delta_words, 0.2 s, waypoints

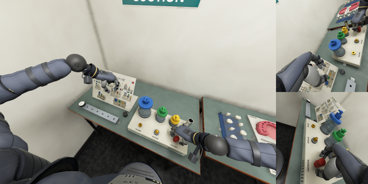R 234 596 174, 1 100 0, -55 1 84, 40, tips 15 19 125, 23 74 125, 6 74 125, -10 41 66, -22 39 59. L -156 391 387, 0 100 0, -87 0 -49, 26, tips 15 -26 124, 24 -67 125, 6 -67 126, -10 -40 66, -21 -39 60. Base. Camera 1472, 0 73 68, 100 0 0

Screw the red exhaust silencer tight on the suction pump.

R right 1 up 1 away 1 ccw 6 open 1t500500500i500500500m500500500r500500500l500500500 L up 1 tipaway 0 open 1t500501501i500500500m500500500r500500500l500500499 B500500500
